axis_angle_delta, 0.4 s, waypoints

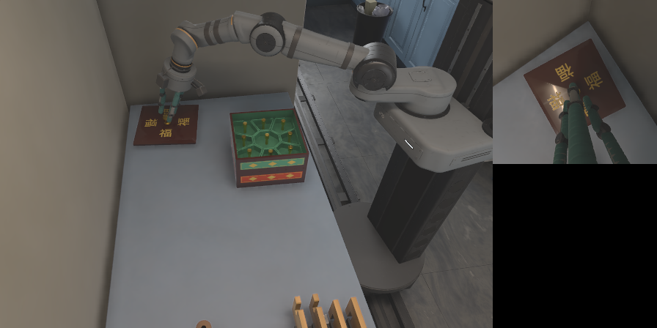R 732 -372 61, 30 -16 -94, -4 -99 16, 35. Base. Camera 792 654 856, -22 -65 -73, -95 31 0

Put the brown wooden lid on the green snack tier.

position: 0.8 -0.4 -2.1; rotation: -0.53 0.28 0.80 0.3; gripper: 1.9
base: 0.0 0.0 0.0
